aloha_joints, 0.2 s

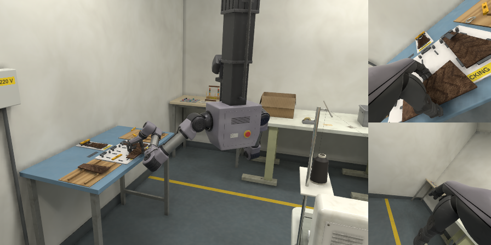R joints 18 10 131 7 -83 7, 548 -300 132, 47 0 -88, 88 0 47, 96, tips 15 -12 123, 26 105 124, 5 106 125, -16 106 122, -40 102 103. L joints -1 49 122 17 -98 69, 433 505 17, 1 1 -100, -61 -80 -1, 79, tips 15 0 125, 25 -94 126, 5 -94 126, -11 -40 66, -27 -38 60. Torso joints 318. Base. Camera -1416 863 773, 90 -35 -28, -36 -93 1
[-0.014, 0.860, 2.131, 0.288, -1.716, 1.201, 0.82, 0.015, 0.000, 0.125, 0.025, -0.094, 0.126, 0.005, -0.094, 0.126, -0.011, -0.040, 0.066, -0.027, -0.038, 0.060, 0.316, 0.180, 2.279, 0.123, -1.451, 0.117, 1.00, 0.015, -0.012, 0.123, 0.026, 0.105, 0.124, 0.005, 0.106, 0.125, -0.016, 0.106, 0.122, -0.040, 0.102, 0.103, 0.318, 0.000, 0.000, 0.000]

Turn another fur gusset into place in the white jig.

[-0.014, 0.860, 2.131, 0.288, -1.716, 1.201, 0.76, 0.015, -0.002, 0.125, 0.025, -0.091, 0.126, 0.005, -0.089, 0.126, -0.011, -0.040, 0.066, -0.027, -0.038, 0.059, 0.316, 0.180, 2.279, 0.123, -1.451, 0.117, 1.00, 0.015, -0.012, 0.123, 0.026, 0.105, 0.124, 0.005, 0.106, 0.125, -0.016, 0.106, 0.122, -0.040, 0.102, 0.103, 0.318, 0.000, 0.000, 0.000]
